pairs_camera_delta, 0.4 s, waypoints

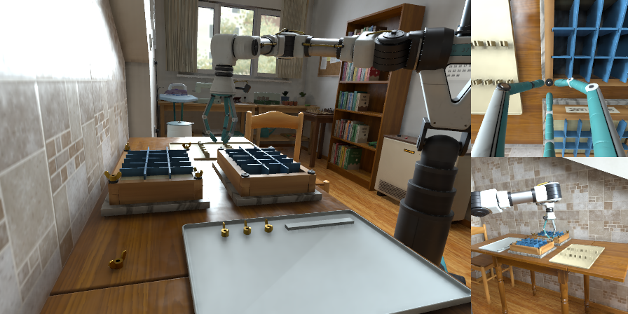R -48 -61 919, -5 96 26, -25 24 -94, 26, tips 0 -20 200, 17 10 199, -17 10 200. Base. Camera 288, 5 -96 -26

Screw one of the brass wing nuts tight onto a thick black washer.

position x=+42 y=+32 z=-140 rotation rx=+0.0 ry=+1.1 rz=+0.2 grip=-1 thumb thumb_x=+0 thumb_y=+0 thumb_z=+0 index index_x=+0 index_y=+0 index_z=+0 middle middle_x=+0 middle_y=+0 middle_z=+0 | base forward=+0 left=+0 turn_left=+0.0
